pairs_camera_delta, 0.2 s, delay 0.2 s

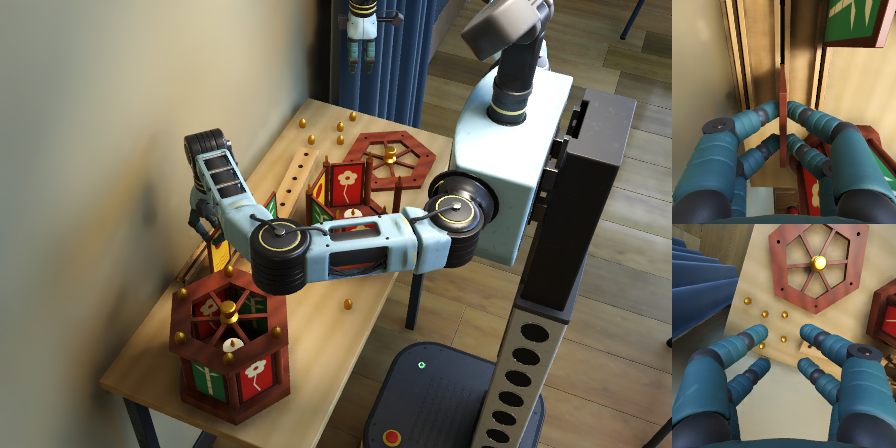R 55 -375 1782, -2 69 73, 5 73 -68, 28, tips 19 -22 131, 19 22 131, -19 21 131, -19 -22 131. L -237 18 1536, -3 68 73, 92 30 -25, 0, tips 18 7 130, 19 -9 130, -19 -9 131, -19 7 131. Base. Camera 1285, 2 -68 -73

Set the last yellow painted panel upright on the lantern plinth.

R: position x=+0 y=+0 z=+0 rotation rx=+0.1 ry=+0.0 rz=+0.1 grip=+1 thumb thumb_x=+0 thumb_y=+0 thumb_z=+1 index index_x=+0 index_y=+0 index_z=+0 middle middle_x=+0 middle_y=+0 middle_z=+0 ring ring_x=+0 ring_y=+0 ring_z=+0 | L: position x=+4 y=-44 z=-46 thumb thumb_x=+0 thumb_y=-30 thumb_z=-22 index index_x=+0 index_y=+43 index_z=-40 middle middle_x=+0 middle_y=+44 middle_z=-42 ring ring_x=+0 ring_y=-44 ring_z=-43 | base forward=+0 left=+0 turn_left=+0.0
